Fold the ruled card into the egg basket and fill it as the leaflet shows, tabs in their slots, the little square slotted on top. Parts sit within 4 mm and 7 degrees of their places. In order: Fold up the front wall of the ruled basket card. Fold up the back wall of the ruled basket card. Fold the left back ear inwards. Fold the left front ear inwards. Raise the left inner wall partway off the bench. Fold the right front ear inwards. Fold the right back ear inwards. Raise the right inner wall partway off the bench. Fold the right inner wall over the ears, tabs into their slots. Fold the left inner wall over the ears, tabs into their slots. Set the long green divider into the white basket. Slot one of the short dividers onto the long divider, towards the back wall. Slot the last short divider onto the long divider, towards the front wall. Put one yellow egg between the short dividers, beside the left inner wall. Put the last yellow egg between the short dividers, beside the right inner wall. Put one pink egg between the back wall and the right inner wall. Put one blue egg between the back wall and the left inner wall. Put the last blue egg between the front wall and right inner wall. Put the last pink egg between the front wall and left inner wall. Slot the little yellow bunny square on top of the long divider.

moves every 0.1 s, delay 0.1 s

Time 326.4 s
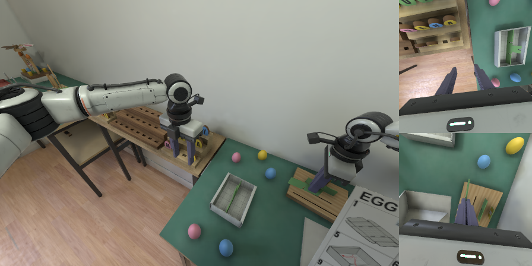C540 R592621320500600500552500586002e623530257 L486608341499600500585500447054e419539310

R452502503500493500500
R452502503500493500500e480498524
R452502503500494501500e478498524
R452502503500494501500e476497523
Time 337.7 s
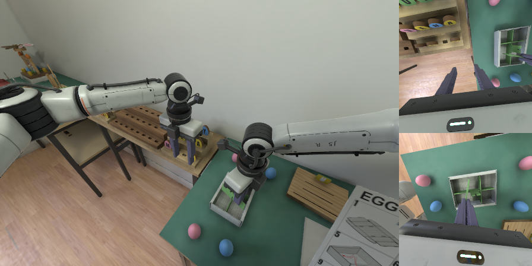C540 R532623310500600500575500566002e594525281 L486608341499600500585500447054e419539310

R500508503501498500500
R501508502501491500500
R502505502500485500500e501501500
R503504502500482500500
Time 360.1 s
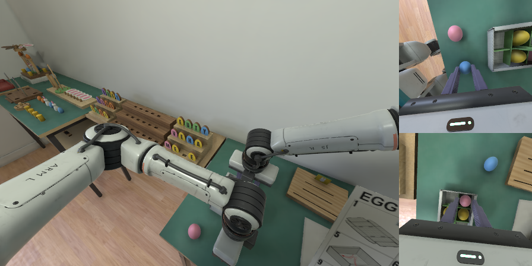C540 R544629327511598517584500446042e592524282 L521634281500600500552500585035e452559309

R505476503498499501500 L500474502
R518476510496499502500 L501462505
R531483518494499503500 L503456512
R540496523494499504500 L506460524
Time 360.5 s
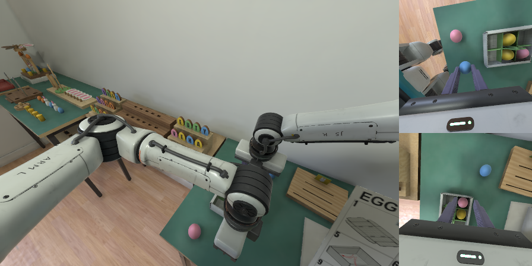C540 R551620331508599512585500447050e597521279 L521619284500600500552500585035e451551311

R542506525494500504500 L509468534
R543511525494500504500 L511480542e499485502
R542511524494499504500 L511491547500501500500e501489501
R534509519496499503500 L512497549e504493500
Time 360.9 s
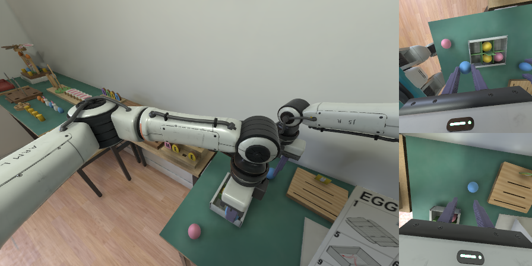C540 R570623342501600503585500447050e602530278 L525609301500600500553500585035e451544312

R523506513498499501500 L512499550
R511503507 L512500550
R503500503500500500500 L512503549
L511513544
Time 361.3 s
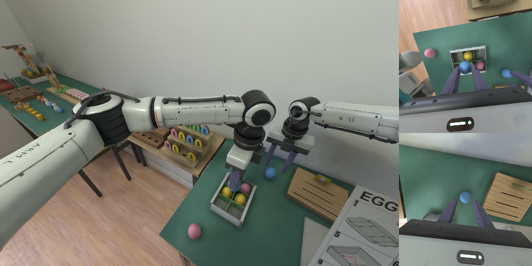C540 R576625346500600500585500448050e601533279 L531609323499600499553501585035e457544311

R500500500 L510523537
L506526523501501500500
L503524509
L501514502
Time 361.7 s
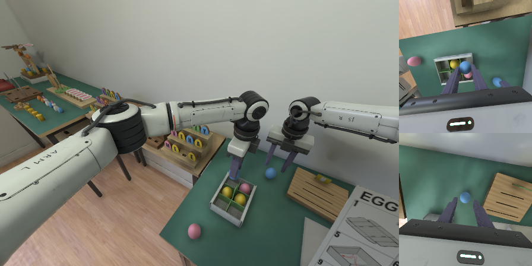C540 R576625346500600500585500448050e601533279 L533619334499600499554501584035e463548309

L500505500
hold
hold
R500512500 L501514500501500499500
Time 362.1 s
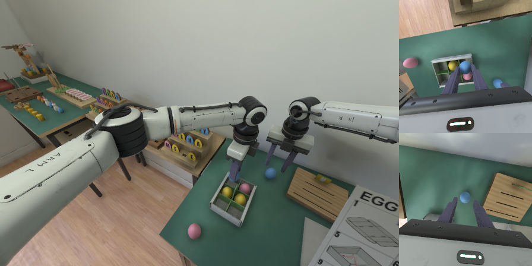C540 R576625346500600500585500448050e601533279 L533620334499600500554501584035e463549309

R499523500 L502527500501499499500e501511498
R499523500 L502526499
R500514501 L501517499
R500507500500500499500 L500508500
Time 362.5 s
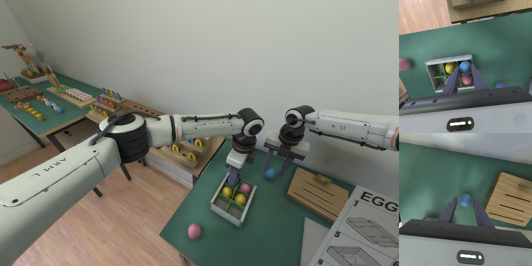C540 R576633346500600500585500448050e599538280 L534630333500600500553499585035e463553308

hold
L500500500
L500500500
R500500500500500500497 L500500500500500500507
R500500500500500500496
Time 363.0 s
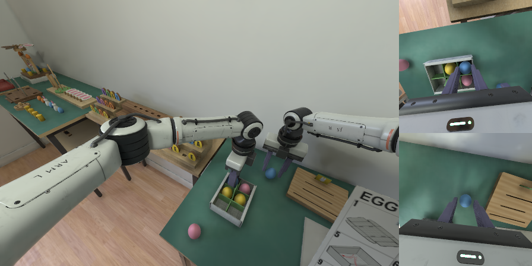C540 R575634346501600500585499448050e599538280 L534630333500600501553499585035e463554308

hold
R500500500500500501497
hold
R500500500500500500497
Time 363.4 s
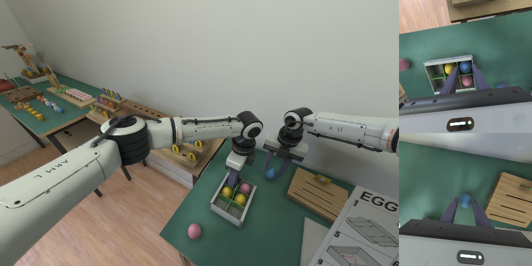C540 R576634346500600500585500448044e599538280 L534630333500600501553499585042e463554308

hold
R500500500500500500497
R500500500
R500500500500500500497
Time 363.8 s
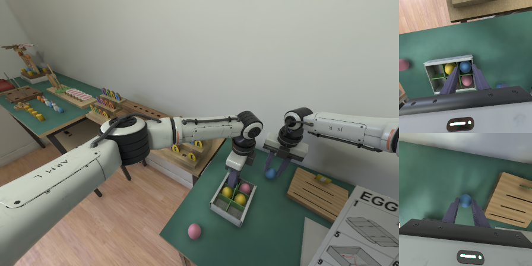C540 R576634346500600500585500448038e599538280 L534630333500600501553499585042e463554308

hold
R500500500500500500497
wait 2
R500493500 L500493500500500500508
R499481500 L499481500
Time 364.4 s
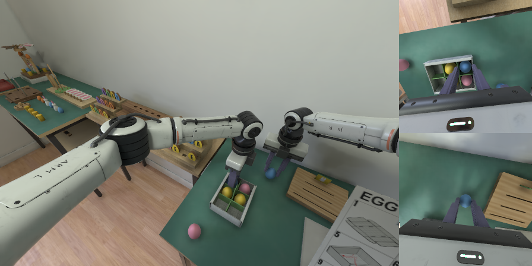C540 R576634346500600500585500448035e599538280 L534630333500600500553499585042e463553308

R495469497 L494473493
R490461491 L485473482
R481464483e506472493 L476482472
R472475475 L470495466e463498506
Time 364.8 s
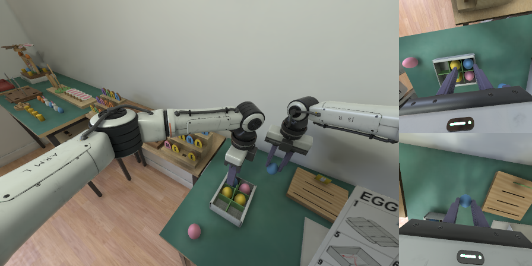C540 R572620343500600501585500448035e602528277 L530620328501600501553499585050e454549311

R467488470 L467504464e463501504
R465496468 L467508463
R464499467499501500500 L468508463
R463499468 L468508463499499501500
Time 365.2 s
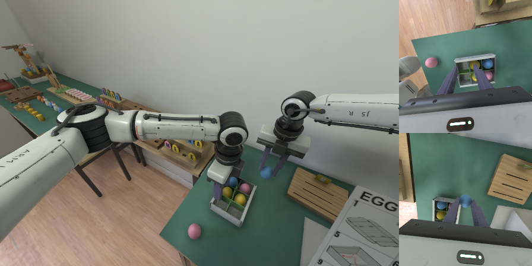C540 R558615330500600501585500448035e603521275 L516621313501600501553498585050e438550312

R462500468 L467508462
R463501467 L467508462
R463501468 L471507468499500500500
R463502468 L479505476
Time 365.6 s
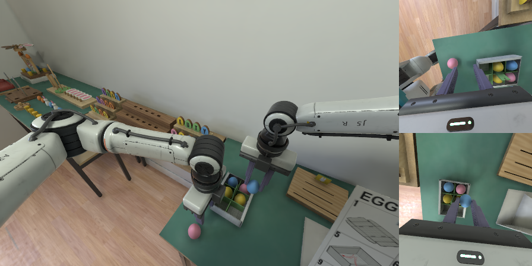C540 R544615317501600500585500447035e600519277 L503623299501600502552498585050e429552311

R471507474 L488503486
R483514485 L495502494
R493514493
R498507498 L500500500
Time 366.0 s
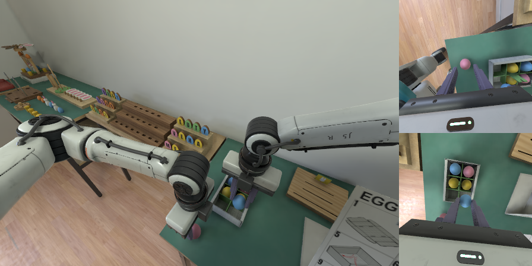C540 R531619306501600500585499447035e593519280 L497625292501600501552499585050e424554309

hold
hold
hold
R500514501500501500500e497505503 L500512500e501502500
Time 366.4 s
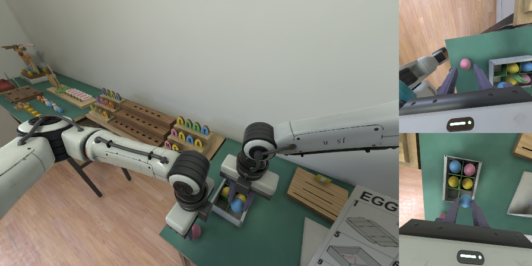C540 R531620306500600500585500447035e593519280 L497625292501600501552499585050e424554309

R500526501e494512506 L500522501499500501500
R500525501e494513506 L500521501
R500516501500500501500e498509503 L500514501
R500508500 L500508500
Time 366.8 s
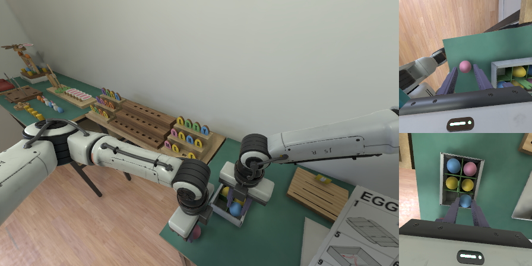C540 R531629306500600500584500446035e591524283 L497633292500600500552500585050e425557309

hold
R500500500 L500500500
hold
R500499500500501500507 L500499500500500500497
hold
R500500500
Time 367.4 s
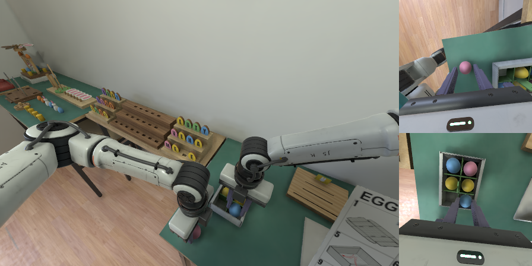C540 R531630306500600500584500446035e591524283 L497634292500600500552500585050e425557309

L500500500500500500497
hold
L500500500500500500497
hold
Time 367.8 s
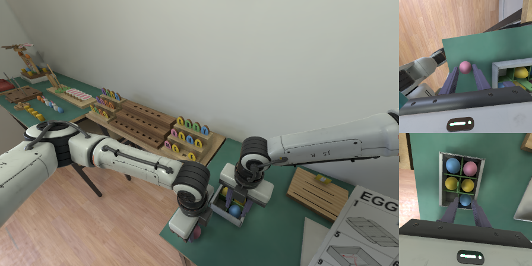C540 R531630306500600500584500446042e591524283 L497634292500600500552500585040e425557309

L500500500500500500497
hold
L500500500500500500497
hold
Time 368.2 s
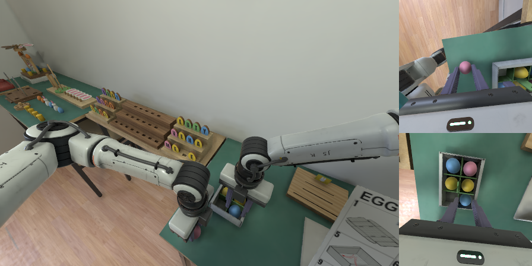C540 R531630306500600500584500446042e591524283 L497634292500600500552500585035e425557309

L500500500500500500497
hold
hold
R500493500500498500497 L500494501
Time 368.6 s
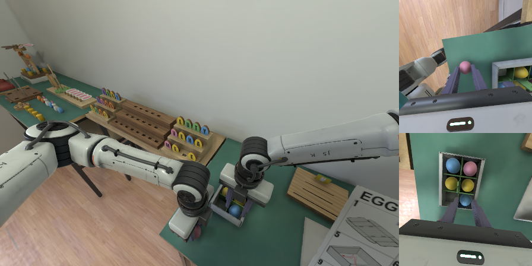C540 R531630306500600500584500446042e591524283 L497633292500600500552500585034e425557309

R501482500500496500496 L500483501
R508474503500492500500 L505473505
R519472506500487500500 L514469512
R530480510500483500497 L523475520500501500500
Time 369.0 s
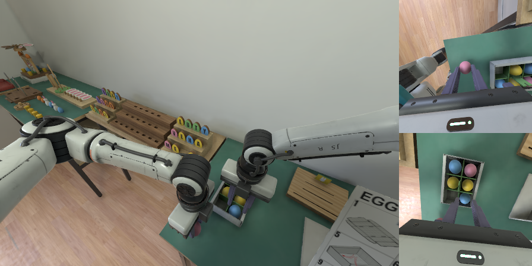C540 R533622307500600500589500454038e596519279 L499625294500600500552500585034e427552310

R537492512500482500500 L530487527
R541500514500482500497 L533496530
R542504514500482499500 L534499531
R542504514500482499497 L530499527501501500500
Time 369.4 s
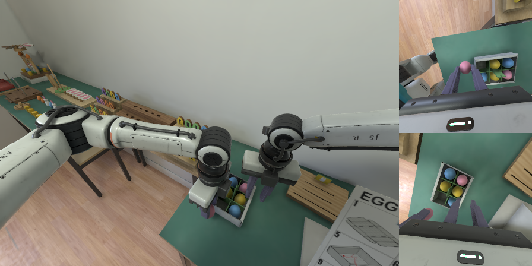C540 R550618313499600500598501479032e607521272 L512620305499600499553501585034e439550312

R542504514500482500500 L523500521
R542504513500482500497e515504487 L514500513
R541504513500482499500
R541503514500482499497
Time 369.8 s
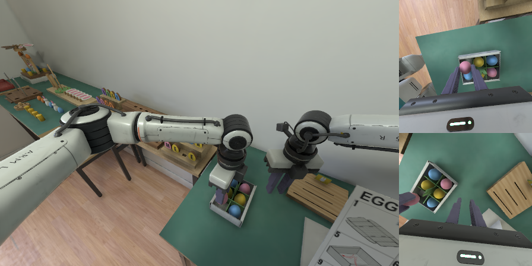C540 R568620319499600500600501506026e614524266 L520620313499600500554501584034e445550312

R542503514500482500500 L500500500500500499500
R542503514500482500497
R541504514500482500500 L500501500
R541504514501482500500
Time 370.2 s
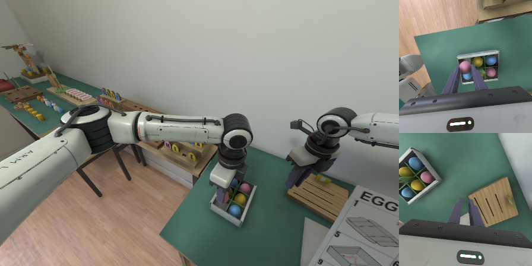C540 R586622325499600499595501532020e618528263 L520620313500600500554500584034e445550312

R542504514501482499500
R542503514501482499500
R541503514500482500500
R541504514500482500500
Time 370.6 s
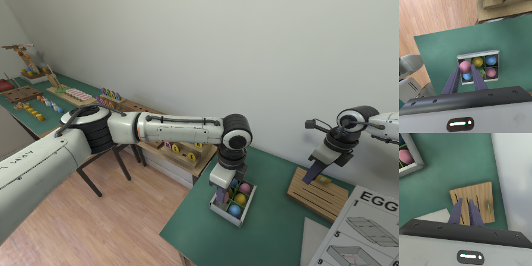C540 R604623331499600500583501556020e620532262 L520620313500600500554500584034e445550312

R541504514500482499500
R536503512501484499500
R527502509501488499500
R516501506500493500500
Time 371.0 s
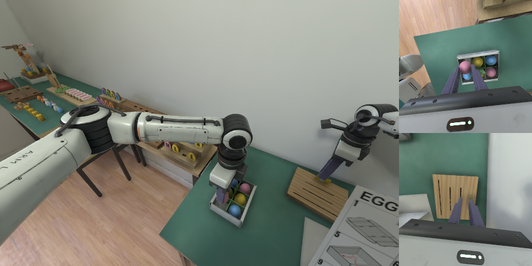C540 R621625336500600500567501574020e617537265 L520620313500600500554500584034e445550312

R506501503500497500500
hold
hold
hold
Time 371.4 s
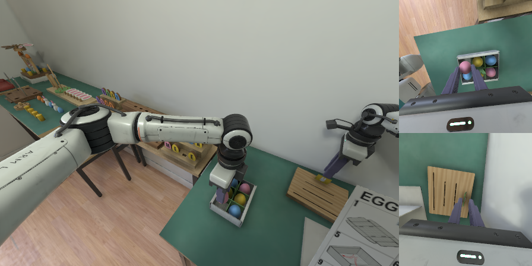C540 R623625338499600500563501577020e617538266 L520620313500600500554500584034e445550312

R501509499500500499500 L501513500
R501517499 L501526499
R500517500 L501526499
R500511500501500500500 L500517500
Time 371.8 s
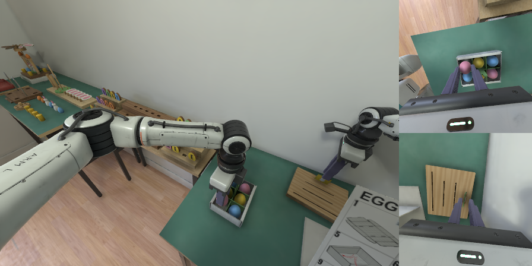C540 R624630337500600499563500577020e616540266 L520627313500600500554500584034e446554311

L500508500501500500500
R500502499
hold
hold
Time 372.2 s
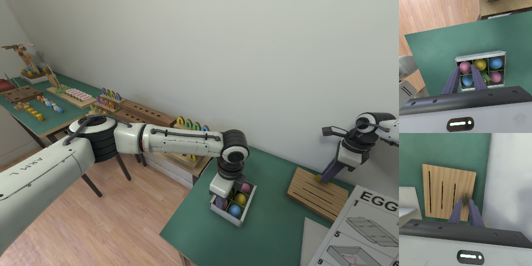C540 R624632337500600500563500577020e616541266 L521630313500600500554500584034e446555311

R500500500500500500497 L500500500500500500508
R500500500500500500496
hold
R500500500500500500497
hold
